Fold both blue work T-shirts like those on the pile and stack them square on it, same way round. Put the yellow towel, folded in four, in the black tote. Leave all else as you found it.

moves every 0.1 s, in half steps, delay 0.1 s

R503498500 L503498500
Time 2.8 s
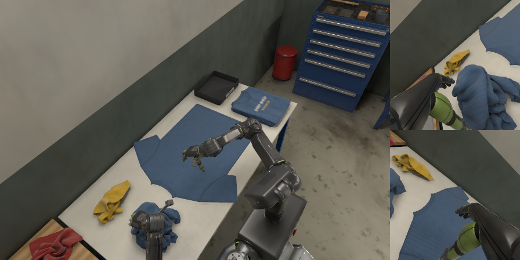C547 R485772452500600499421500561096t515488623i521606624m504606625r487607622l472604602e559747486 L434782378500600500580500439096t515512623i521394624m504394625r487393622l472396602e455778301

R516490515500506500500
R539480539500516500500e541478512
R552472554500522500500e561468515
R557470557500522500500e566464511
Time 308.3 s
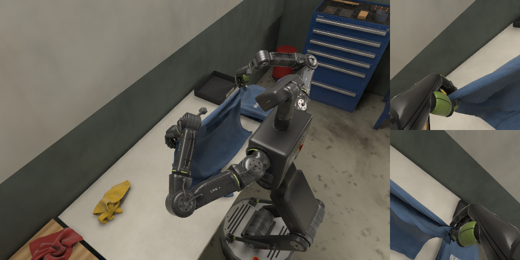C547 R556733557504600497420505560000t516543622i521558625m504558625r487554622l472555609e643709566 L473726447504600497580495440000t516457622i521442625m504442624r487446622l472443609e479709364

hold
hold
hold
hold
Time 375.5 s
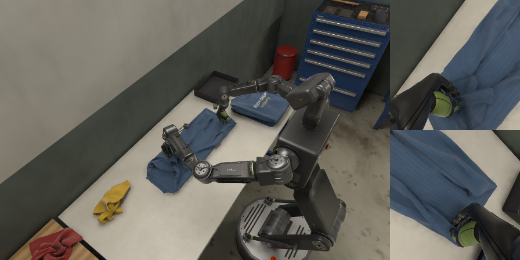C547 R537811562550578463438562547001t516543622i521558625m504559624r488555622l472557609e603739563 L458800489525591468555459427001t517458622i521443625m504442624r488445622l473443609e500746423

R495504504496500495500 L480524517497506500500
R497504502496500495500 L482524516497506500500
R500502503498500497500 L490514510
R501498502499500498500 L501504502
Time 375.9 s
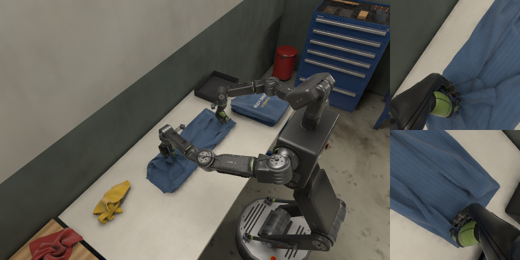C547 R536812563553575460440566545001t516543622i521558625m504559624r488555622l472557609e599740561 L453806494526590465551457426001t517458622i521443625m504442624r488445622l473443609e504743438

hold
R502496496
hold
hold
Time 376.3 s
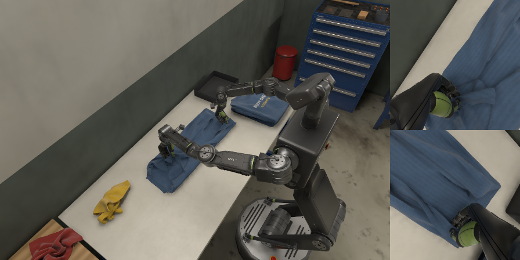C547 R536812563553574460441567545001t516543622i521558625m504559624r488555622l472557609e598740560 L452807494525590464551457426001t517458622i521443625m504442624r488445622l473443609e505742441

hold
hold
hold
R500498500505500506500 L503498498503500500500
R498500501510500513500 L502500499505500504500
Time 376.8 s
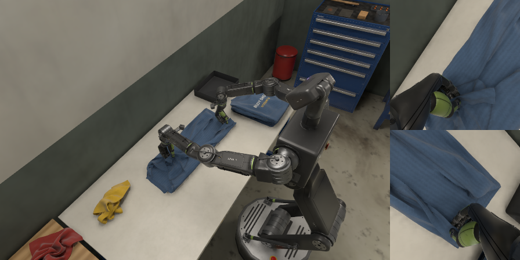C547 R536812563553575460440566545001t516543622i521558625m504559624r488555622l472557609e598740560 L452807494525590465551457426001t517458622i521443625m504442624r488445622l473443609e505742441

R498500501511500514500 L502500499506500505500
R500500500511500514500 L502500499508498507500
R500498500512500516500t500504499i499496499m500498500r500501500l500501500e525490514 L500500500509498506500t499496499i500504499m500500501r500499500l500498500
R500498500513500518500t499493501i500503500m500504501r499507500l500507500 L500500500508500504500t499507501i500497500m500495501r500492500l500493500
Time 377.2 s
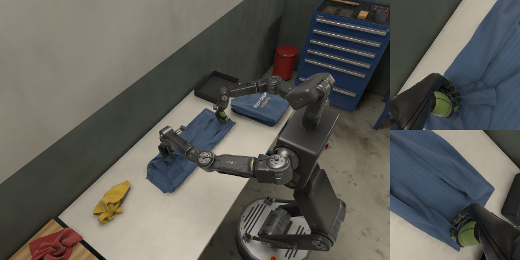C547 R535813564544583467434555550001t516543622i521558625m504559624r488555622l472557609e604740563 L452808495521593469553463424001t517458622i521443625m504442624r488445622l473443609e504745436

R500496500514500519500t499484502i500509501m500509501r500509500l500508500 L501498502508500504500t498515503i500490501m500490502r500489499l500491500
R500498500514500519500t499486502i500507501m500506501r500509500l500509500 L501498502508500507500i500492501m500493501r500491500l500491500
R495498504513500518500t499488502i500507501m500506501r500508500l500508500 L496496505510498507500t499512502i500492501m500494501r500492500l500492500
R489498508511500514500i500504500m500503500l500506500 L490496510513498508500t500506500i500496500m500497500r500495500l500494500
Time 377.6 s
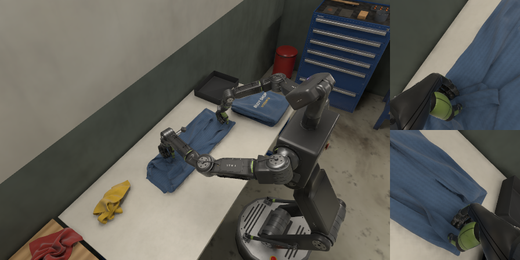C547 R534813565532592476427540555021t515529624i521565625m504566625r488565622l472566609e610738567 L451808496518595475555469422022t515471625i521434626m504434626r488435622l473434609e503747431

R486500511511500514500t500497500 L487498512512498509500m500497500r500496500l500496500
R484500512511500514500t500498500r500502500 L488498514512496509500t500502500i500498500m500497500r500497500l500497500
R484498512511500514500m500501500l500501500 L488498514514496509500m500498500
R484498512512500516500 L488498514514496509500t500501500r500499500
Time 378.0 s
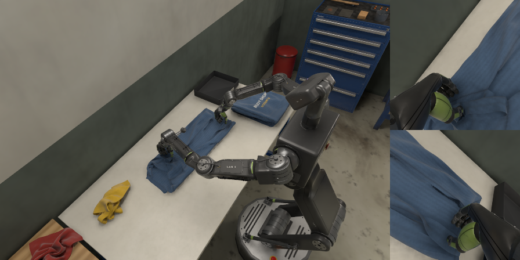C547 R530813568522596483423528558028t515525625i521569625m504568625r487569622l472571609e612739567 L448808500512598484558480421030t515476624i521431626m504430626r488430622l472428609e503748429

R482498513511500514500 L485496516513496510500e502500503
R479496515510500513500 L484496519514496512500e501500504
R476496518508500511500 L481494519516496511500
R476494518508500511500i500501500m500501500l500501500 L483494517516496511500i500499500l500499500
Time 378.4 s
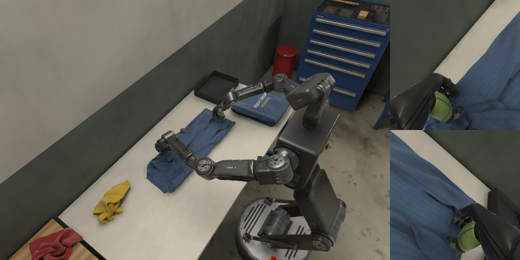C547 R525813572512599491421515559029t515525625i521569625m504569625r487570622l472571609e613740567 L443808504505600494562493422031t515476624i521430626m504430626r488429622l472428609e503749428

R486484511e489490498 L491486512512496509500
R495470504t500499500i500501500m500501500r500501500l500501500e494482502 L502476503506496505500t500501500m500499500r500499500
R501462502i500501500m500501500l500501500 L506470498504498505500
R504462502t500498500i500501500m500501500r500502500l500502500 L508470497502498503500i500499500l500499500
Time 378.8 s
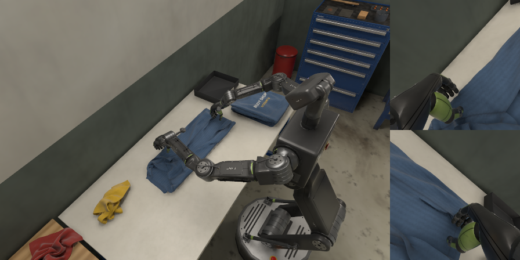C547 R522809574508599493420511560030t515524625i521570625m504570625r487570622l472572609e611738567 L441805507499600502564502423032t515477624i521430626m504429626r488429622l472427609e503750427

R501462502i500501500m500501500 L508470497502498503500t500501500
R500464503t500498500i500502500m500502500r500502500 L507470500504498502500t500501500i500499500m500499500r500499500l500499500
R500464503 L504470499504498502500
R501466502i500501500m500501500 L504472499504498502500
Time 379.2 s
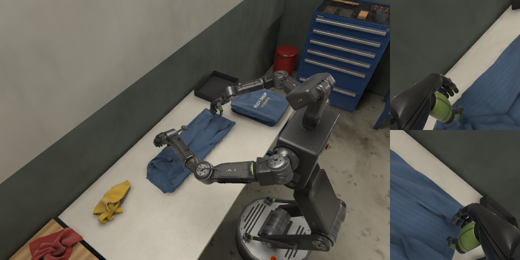C547 R522802575508599493420511560034t514522625i521571625m504572625r487572622l472574609e613735568 L442799507497600504565505424034t515477624i521429626m504428626r488428622l472426609e501749423

R503476500 L504480499
L503492498501500502500
R502498499
hold
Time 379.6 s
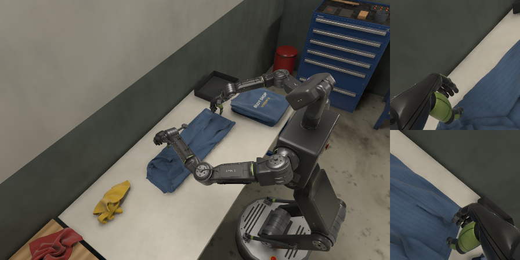C547 R522798575508599493420511560035t514522625i521572625m504572625r487573622l472574609e613733569 L443796507496600505565507425035t515478624i521428626m504428626r488428622l472426609e501749421

hold
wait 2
L504496499
R502498499
hold
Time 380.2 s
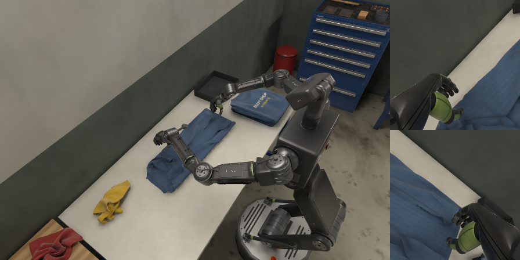C547 R522798575508599493420511560035t514522625i521572625m504572625r487573622l472574609e613733569 L443796507496600505565507424035t515478624i521428626m504428626r488428622l472426609e501749421

hold
R505498479506506505500 L510498483506502505500
R510498460513512510500i500499500m500499500r500499500 L518498467513504510500
R512498449515514514500 L523498458516506511500
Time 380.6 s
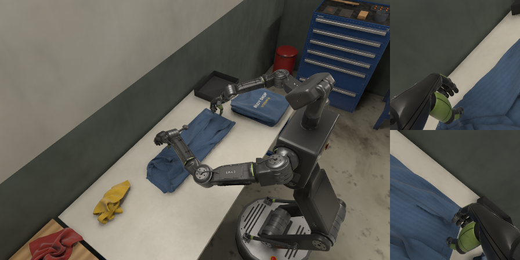C547 R522799573506600496422507562035t514522625i521572625m504572625r487573622l472574609e613733569 L444796505493599508564510424035t515478624i521428626m504428626r488428622l472426609e501750418

R510496450513514515500t501500500 L525496459516508511500m500501500r500501500
R510498453512514513500 L523498461516508511500
R510500456512514513500t500501500e489510496 L523500463514506512500i500501500l500501500e508510434
R508500454512514513500t500501500 L523500463514506512500
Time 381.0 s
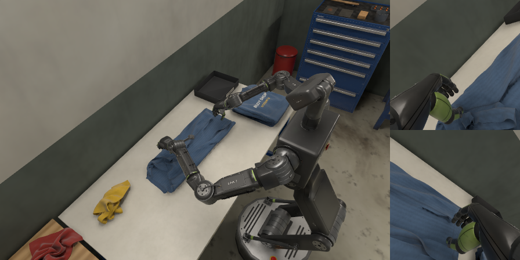C547 R524798563495600506429492570034t515522625i521571625m504571625r487572622l472574609e615736569 L448796497485597520559525423034t515478624i521428626m504429626r488428622l472426609e502755401

R508500457512514513500l500499500 L522502466514506509500t500499500
R506510461513512510500 L515510474512506506500
R503520468513512510500i500499500m500499500r500499500 L508520484509504506500m500501500r500501500
R500524470513512510500 L506524491506504505500
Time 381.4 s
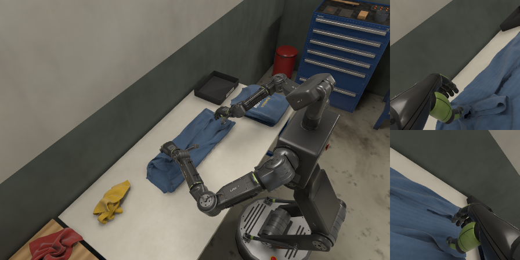C547 R525800554487598517438479575033t515523625i521571625m504571625r487572622l472573609e612739567 L452797491480593530553536424033t515477624i521429626m504429626r488428622l472427609e504757389

R500524473512512509500t500502500l500499500 L506526491505504504500i500501500l500501500
R500524473512512509500t500501500 L506526488505502504500
R501524474512512509500 L507522490506502505500
R503514483509508506500 L506512495
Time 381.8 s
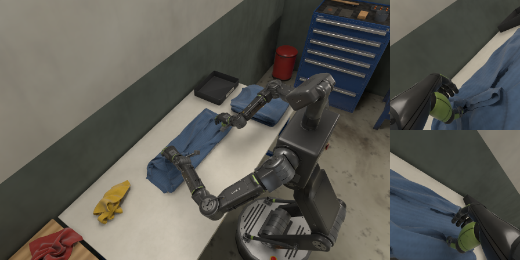C547 R524806549482595526447468578031t515524625i521570625m504570625r487571622l472572609e606746562 L452803489477591534551541424032t515477624i521430626m504430626r488429622l472427609e507760386

hold
R503498500500500500500
hold
hold
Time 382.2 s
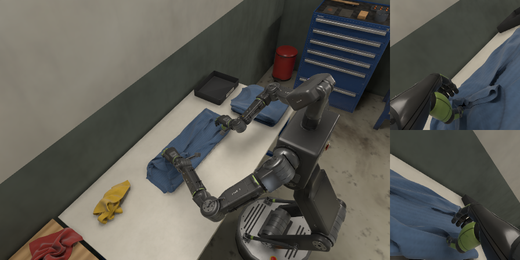C547 R524807548481594529449465579031t515524625i521570625m504570625r487571622l472572609e603749560 L453804489477591535550542424032t515477624i521430626m504430626r488429622l472428609e508761385

hold
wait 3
R494508505490496493500t500501500i500499500m500499500r500499500l500499500e501488504 L499502506
R487518510480490487500t500502500r500498500l500498500e502484506 L496510511
R484520512478488484500t500506499i500497500m500498500r500498500 L493512515500502500500
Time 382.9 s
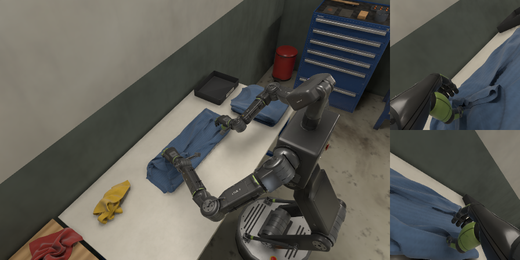C547 R523808548483595526447469579031t515524625i521570625m504570625r487571622l472572609e603748560 L452805489477591535550542424032t515477624i521430626m504430626r488429622l472428609e508761386

R484520509478488484500t500503500i500497500m500497500r500497500l501497500 L493512515i500501500m500501500r500502500l500502500
R490512507t500505499m500498500r500494500l501495500 L492508513t501495499i500504499m500502499
R498508504494498499500t500501500i500497500m500496500r500497500l500497500 L490502513t500495500i500504500m500504500r500504500l500504500
R501506502t500504499m500499499r500495500l500495500 L489500516t500496499i500503499m500502499r500506500l500506500
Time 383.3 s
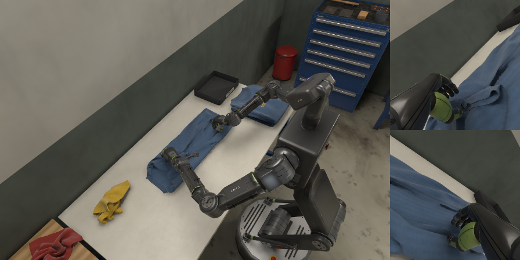C547 R520812549492599512439486578024t515528624i521567625m504567625r488567622l473569609e604746561 L450808493477591536549542424030t515476624i521431626m504431625r488431622l472429609e507761390

R502506503t500503500i500496500m500495500 L491500514t500498500i500503500m500504500r500504500
Ri500496500m500496500 Lt500497500i500504500m500505500r500504500l500504500
Rt500501500i500499500m500499500r500497500l500497500 L503498500t500492501m500506501r500505500l500506500
R503498498t500506498i500496499m500498499r500496500l500496500 L505498496i500504500m500505500r500505500
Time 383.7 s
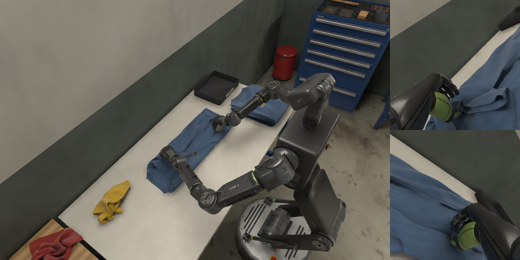C547 R520814550491599511439486578016t515532624i521563625m504563625r488562622l473564609e604747561 L448808495477591536549542424021t515472624i521436625m504435625r488436622l472435610e506760393

R503500498t500503500i500495500m500495500 L504498495t500497500i500505500m500505500r500505500
Rm500496500 Lt500499500i500501500m500501500r500505500l501504500
Rm500496500 L504498499t500494498i500503499m500503499r500505500l501504500
R503498500t500502501i500497500m500497500r500498500l500498500 Lt501488496i499505498m500503498
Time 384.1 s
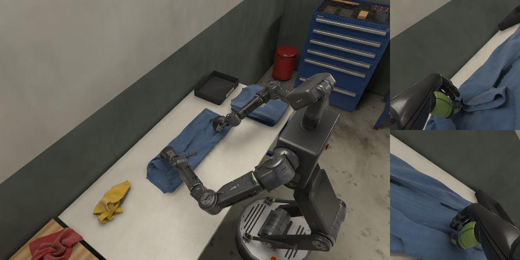C547 R520814549491599511439486578009t515535624i521558625m504559625r488558622l472560609e604747561 L448808495477591536549542424010t515466624i521441625m504441625r488442622l472440610e506761393

R504498499t500499500i500499500m500501500r500496500l500496500 Lt501486495i499507498m500504498
Rt500505499i500496499m500499500r500494500l500494500
Rt501511496i500493498m500497499r500494500l500494500
Rt501514495i499492497m500495498 Lt501496499l500501500
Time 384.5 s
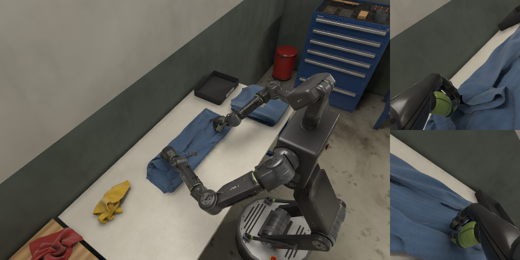C547 R520814549491599511439486578006t515536624i521556625m504558625r487555622l472557609e604747561 L448808495477591536549542424000t516455621i520445624m504444624r488446622l473443610e506761393

Rm500496499 Lm500501500r500501500
Rt501510497 L503496498
Ri500494498 Lt501495499i500504499m500502500
Lr500501500l500501500
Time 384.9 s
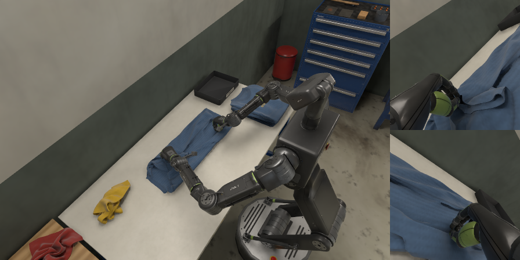C547 R520814549491599511439486578000t515540623i520554625m504555624r488551622l472553609e604747561 L448808494477591536549542424000t516455621i520444624m504445624r488446622l473444610e506761393

Ri500493498r500499500 Lt501495498
Rt501510497m500497499l500499500 Lt501494498i500505499m501502500r500502500l500502500
hold
Rt501511496i499492497r500499500 Li500505498
Rm501496499l500499500 Li500506498m500503499r500501500
Rt501511496 Lt501493497l500501500
L501496502
R501494502498496497500 L499490506492500496500
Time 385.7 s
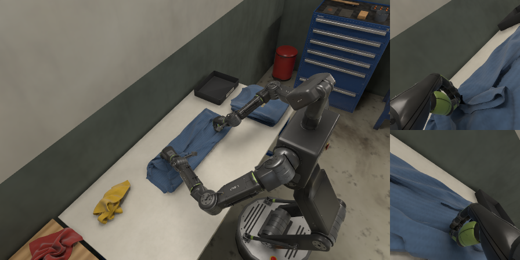C547 R520814549491599511439486578000t515540623i520554625m504555625r487549622l472551609e604747561 L448808494477591536549542424000t516455622i521445625m504446624r488449622l473447610e506761392

R498488504494494495500 L497482512486500491500
R498484507494492495500r500499500 L495476516484500489500
R498486507494492495500 L495478516484500489500
R499486506494492495500 L495478514483498490500
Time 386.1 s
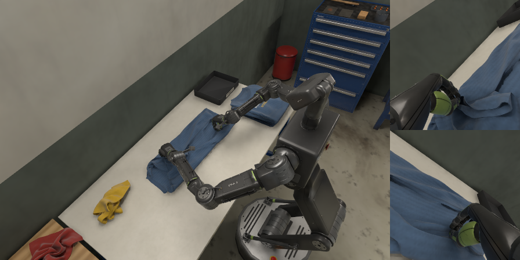C547 R520812550495600507435491575000t515540623i520554625m504555625r487549622l472551609e605745562 L447806497483595527551532420000t516455622i521445625m504446624r488449622l473447610e503756397

R499486506492492493500 L495480514482498489500
R496492508490494493500 L493488515483498490500
R496498511488494491500 L493498518484498489500
R493502510489494488500 L493506520484498489500
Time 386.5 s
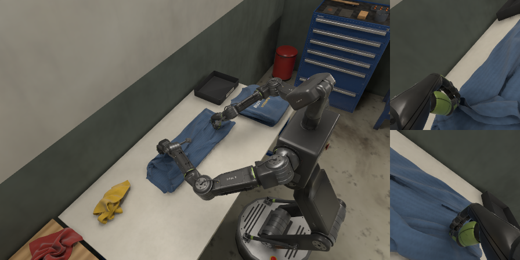C547 R519811552500600500431500572000t515540623i520554625m504555625r487548622l472551609e605743563 L445803499491599514555517418000t516454622i521445625m504447624r488449622l473447610e500751405

R493500510489494488500 L493506520484498489500
R496500511490494490500 L493504518484496492500
R496500511490494490500e488488497 L492504516484496492500
R494502509490494490500 L495508514487496492500
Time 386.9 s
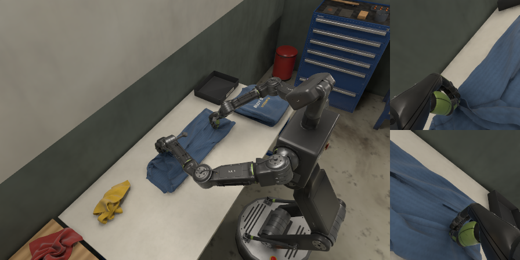C547 R518811554509599492428512569000t516540623i520554625m504555625r487548622l472551609e603742563 L443805503498600502557503418000t516454622i521445625m504447624r488449622l473447610e500749418

R496506508489496488500 L498512511490496493500
R496508508489496488500 L499514508490496493500
R498508507490496490500 L500510507490496493500
R501504504494496495500 L504506505492498496500
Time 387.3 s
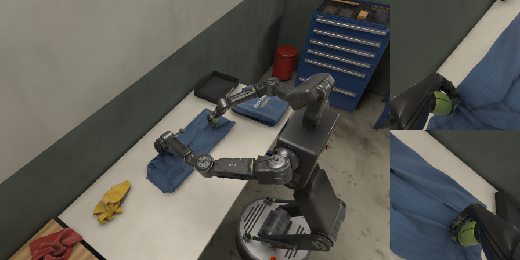C547 R516813555518597485427523564000t516540623i520554625m504554625r487548622l472551609e600741561 L442808505505600494559492420000t516454622i521445625m504447624r488449622l473447610e502746430

hold
R502498499500500500500
hold
hold
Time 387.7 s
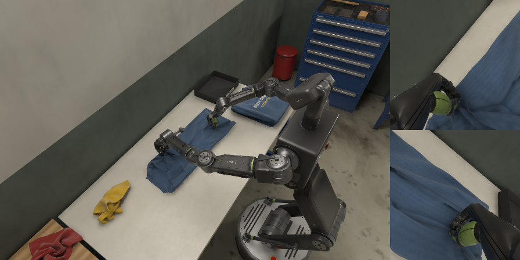C547 R516814556519597483427526563000t516540623i520554625m504554625r487548622l472551609e599741560 L442809506506599492560489420000t516454622i521445625m504447624r488449622l473447610e504745435

hold
hold
L505496496
hold
hold
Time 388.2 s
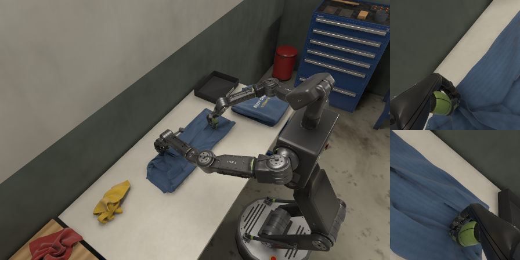C547 R516814556519597483427526563000t516540623i520554625m504554625r487548622l472551609e599741560 L442809506506599492560490420000t516454622i521445625m504447624r488449622l473447610e504745435

hold
hold
hold
R502496499505500504500t501510496i500493497m500497498r500501500l500501500 L505498496504498502500t500495498i499505498l500499500
R502496499510500510500t500503499i500499499m500501499r500506500l499505501 L505498496506498505500t500503500i499500499m500497500r500495500l499495500
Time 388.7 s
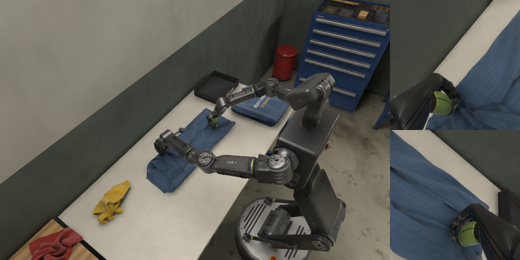C547 R516814556519597483427525563000t516540623i520554625m504554625r487548622l472551609e599741560 L442809506506599492560490420000t516454622i521445625m504447624r488449622l473447610e504745435

R503496498511500512500t500492500i501508500m500508500r500510500l500512500 L505500496508500507500t499513502i500493500m500490501r500492499l499489500
R504498499510502513500t499492501i500507500m500507500r500510500l500509500 L504498499509500506500t499514503m500491501r500489500l500490500
R508496504511502514500t499485501i500513500m500512500r500511500l501511500 L508498501512504506500t499517502i500488501m500488501r500486500l501490500
R513494508513504515500t500492501i500506500m500506500r500509500l500508500 L514494502514508509500t500509501i500494501m500494500r500492501l501493500
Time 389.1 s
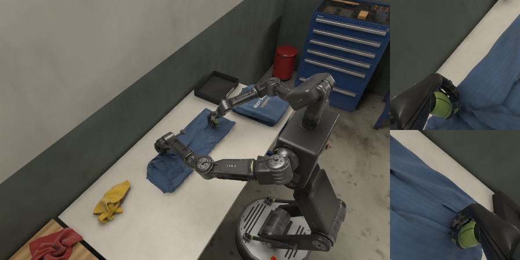C547 R516813556510599491426514565012t515534624i521560625m504561625r488558622l472561609e602741562 L442809506502600498560497420012t515466624i521439625m504438625r488440621l472437610e502748429

R516494511515504517500t500491500i500508500m500508500r500510500l500509500 L517494503517510510500t500510500i500491500m500492500r500490500l500491500
R516494511515504517500t500495500r500508500l500507500e520498510 L515492504518510511500t500505500i500496500m500496500r500496500
R516494511513504515500t500494500i500506500m500506500r500507500l501507500e518500507 L515494504517510510500t500508500i500492500m500493500r500492500l500492500e499510468
R513492510513506515500t500495500i500505500r500506500l501506500 L515494504517510510500t500505500i500496500r500496500
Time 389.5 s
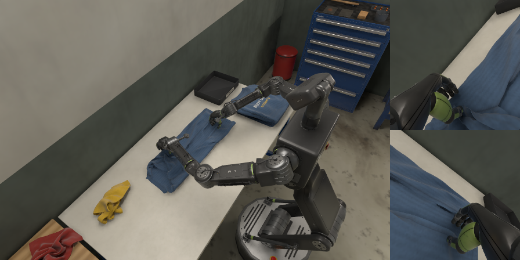C547 R518813559498600502427498568030t515524624i521569625m504570625r487570622l472571609e607742564 L445808507494599510554512417031t515476624i521430625m504430625r488430622l472428610e502752420

R514494509513506515500t500495500i500505500m500505500r500505500l500506500 L514496502517510510500t500507500i500493500m500493500r500493500l500493500
R517494510515504514500t500496500i500504500r500504500 L515496504516510511500
R522496513509502508500l500503500 L521496502510506507500t500504500i500496500m500496500r500496500l500496500
R529498516t500497500i500502500m500502500r500502500l500502500 L530498503t500503500i500497500m500497500r500497500l500497500
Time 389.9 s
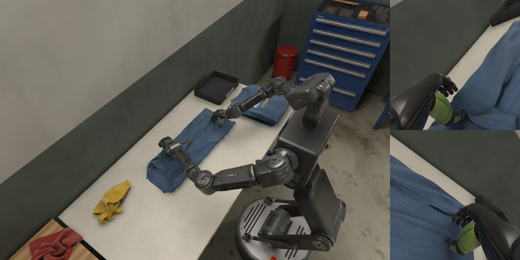C547 R521811562488599512430483570041t515519624i521575625m504575625r487576622l472578610e612744566 L447808509488597522546525415045t515483624i521423625m504423625r488422622l472420610e502754413

R533500515t500498500 L534500502
R533498515t500498500i500502500m500502500r500502500l500502500 L534498502t500502500i500498500m500498500r500498500l500498499
R533498515 L533498501
R531498515 L530498500i500499500r500499500
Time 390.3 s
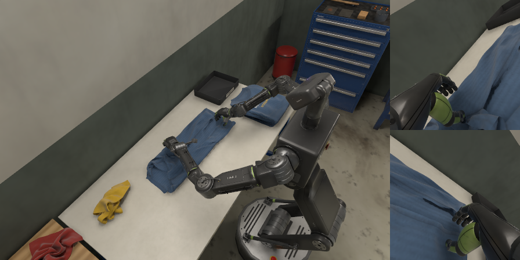C547 R528811566488598512430483570045t515517624i521577625m504577625r487577622l472580610e619743568 L454808510488596523546526415050t515486624i521421625m504420625r487420622l472418609e502756410

R523498518 L528498504
R513498520e508492504 L526500508
R508500521e505490504 L526500511
R508500521 L524498512
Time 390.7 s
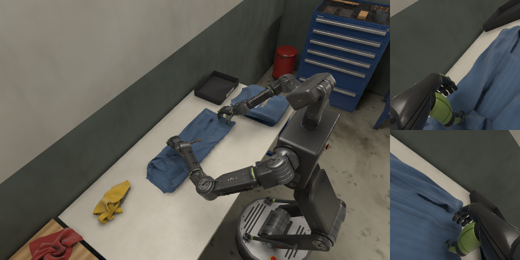C547 R532812570488599512430483570046t515516624i521578625m504578625r487578622l472580610e624742570 L460808511488597523546526415051t515486624i521420625m504420625r487419622l472417609e503758408

R509498523 L524496512
R508498521 L523498511
R498498521 L516498515
R487498520 L510498520
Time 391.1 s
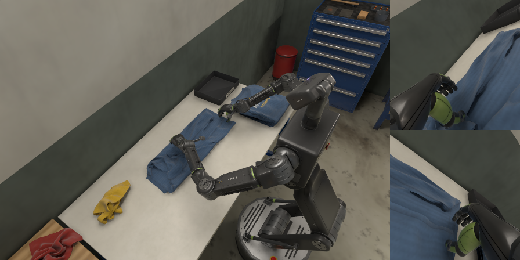C547 R533812575488599512430483570046t515516624i521578625m504578625r487578622l472580610e626741570 L464808514488597523546526415051t515486624i521420625m504420625r487419622l472417609e504759409

R481498519 L505498521
R483500517 L503500520
R484498519 L504498522
R484498519 L505496521
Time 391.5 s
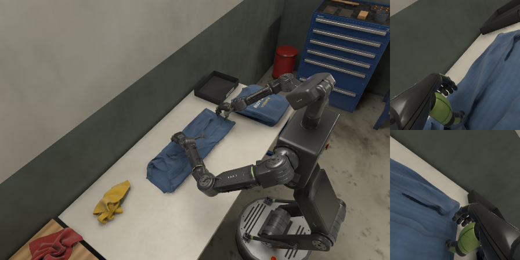C547 R529812579488599512430483570046t515516624i521578625m504578625r487578622l472580610e624741570 L465809519488597523546526415051t515486624i521420625m504420625r487419622l472417609e505760414

R484498519 L505496521
R485496516 L504496519500502500500m500501500l500501500
R492484509500496500500 L508488521499506498500
R499470498499492498500t500502500r500499500l500499500e499476506 L511478519497508500500t500498500i500501500r500501500
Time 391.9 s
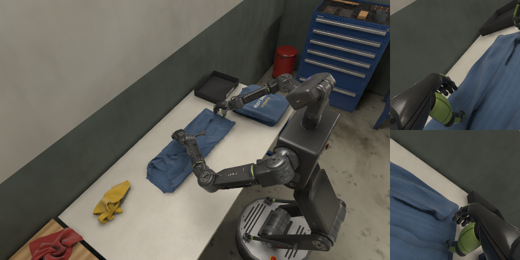C547 R526812583488599512430483569046t515516624i521578625m504578625r487578622l472580610e621742569 L466808524488597523545526415051t515486624i521420625m504420625r487419622l472418609e505760419

R504464495499492498500t501500500i500499500 L513472520497510500500t500499500
R507464492499492498500t500501500i500500501 L514474519497512500500r500502500l500501500
R505466494499490498500i500499500m500499500 L513474520497512500500i500501500m500501500r500501500
R502464493499490498500m500501500l500499500 L513474520496512498500t500499500m500501500r500501500l500502500
